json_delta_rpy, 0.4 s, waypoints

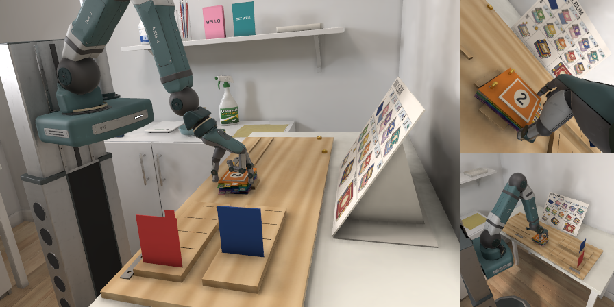R 497 83 54, 1 -8 -100, 96 26 -1, 57, tips 15 -2 124, 15 96 125, 6 44 72. Base. Camera 992 -650 414, -53 79 -31, 84 53 -9

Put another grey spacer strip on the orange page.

{"arm": {"position": {"x": 0.0, "y": 0.1, "z": 11.9}, "grip": 0.54, "thumb": {"thumb_x": -1.0, "thumb_y": 4.8, "thumb_z": 0.0}, "index": {"index_x": 0.0, "index_y": -5.0, "index_z": 0.0}, "middle": {"middle_x": 0.0, "middle_y": 0.0, "middle_z": 2.0}}, "base": {"forward": -0.2, "left": 0.0, "turn_left": 0.0}}
